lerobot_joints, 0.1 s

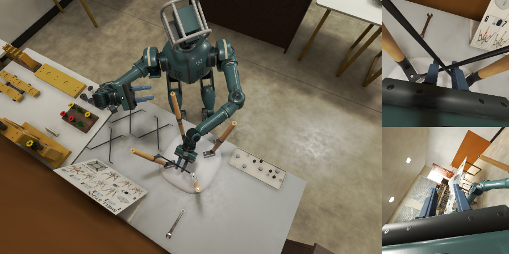R joints 93 52 -45 84 -25 65 13, 439 -166 1296, 1 100 9, 61 6 -79, 34. L joints 90 5 -93 64 -116 43 37, 668 -96 888, 64 -43 -64, -56 -83 0, 24. Torso joints 260. Base. Camera 922 10 2003, -40 -2 -91, 7 100 -6
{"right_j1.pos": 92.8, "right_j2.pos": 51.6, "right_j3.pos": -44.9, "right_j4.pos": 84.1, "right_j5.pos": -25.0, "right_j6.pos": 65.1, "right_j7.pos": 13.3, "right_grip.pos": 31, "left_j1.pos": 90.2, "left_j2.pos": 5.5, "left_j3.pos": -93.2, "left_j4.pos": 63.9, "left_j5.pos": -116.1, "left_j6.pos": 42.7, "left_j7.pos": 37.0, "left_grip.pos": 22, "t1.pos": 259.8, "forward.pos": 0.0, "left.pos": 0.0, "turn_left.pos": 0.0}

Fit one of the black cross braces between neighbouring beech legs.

{"right_j1.pos": 92.8, "right_j2.pos": 51.6, "right_j3.pos": -44.9, "right_j4.pos": 84.1, "right_j5.pos": -25.0, "right_j6.pos": 65.1, "right_j7.pos": 13.3, "right_grip.pos": 31, "left_j1.pos": 89.6, "left_j2.pos": 5.5, "left_j3.pos": -93.5, "left_j4.pos": 63.8, "left_j5.pos": -116.8, "left_j6.pos": 42.3, "left_j7.pos": 37.3, "left_grip.pos": 0, "t1.pos": 259.8, "forward.pos": 0.1, "left.pos": -0.2, "turn_left.pos": 0.0}
